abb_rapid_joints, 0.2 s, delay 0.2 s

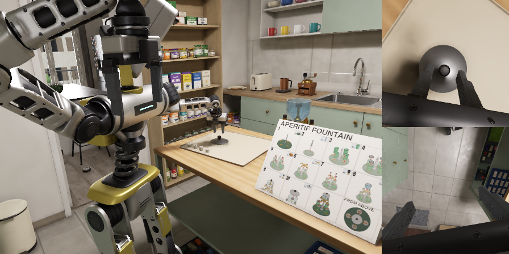R joints 159 54 -120 98 -49 113 -138, 330 -289 462, 0 0 -100, 0 100 0, 110. L joints 119 139 -111 101 -131 82 63, 85 690 80, -4 38 -93, 99 12 0, 40. Torso joints 482. Base. Camera 658 -674 555, -47 84 -29, 88 48 -5
T_ROB_R: MoveAbsJ [158.8,54.1,-120.1,98.4,-48.6,112.7,-137.7], vmax, fine, tool0;
T_ROB_R: g_MoveTo 110.0;
T_ROB_L: MoveAbsJ [119.1,138.8,-111.2,100.5,-131.0,82.5,63.2], vmax, fine, tool0;
T_ROB_L: g_MoveTo 39.8;
Set_torso [481.7];
Set_base [0.0,0.0,0.0];

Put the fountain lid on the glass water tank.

T_ROB_R: MoveAbsJ [158.8,54.2,-120.1,98.6,-48.7,112.6,-137.6], vmax, fine, tool0;
T_ROB_L: MoveAbsJ [113.9,136.4,-117.4,97.7,-129.2,73.2,68.2], vmax, fine, tool0;
Set_torso [482.7];
Set_base [0.2,0.0,0.0];
